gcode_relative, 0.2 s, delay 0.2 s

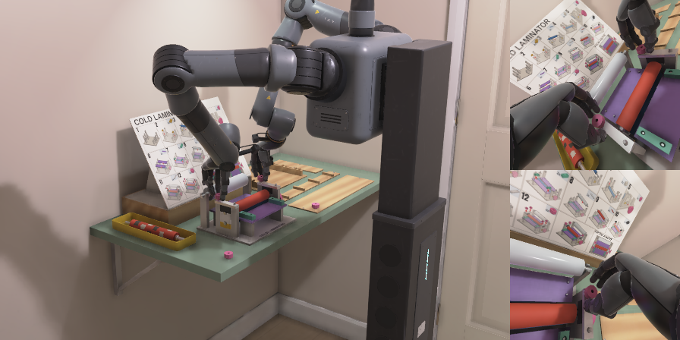R 444 -123 129, 0 0 -100, 88 -47 0, 33, tips 17 22 124, 26 71 125, 6 71 124, -13 40 66. L 446 90 127, 0 0 -100, -88 47 0, 32, tips 17 -22 123, 26 -71 125, 6 -71 125, -13 -40 66. Base. Camera -740 1518 799, 56 -77 -31, -80 -59 0

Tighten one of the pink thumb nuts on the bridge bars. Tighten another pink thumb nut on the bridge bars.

T2 G91 G1 X-0.8 Y-0.6 Z0.5 A0.0 B0.0 C0.0 S31.9
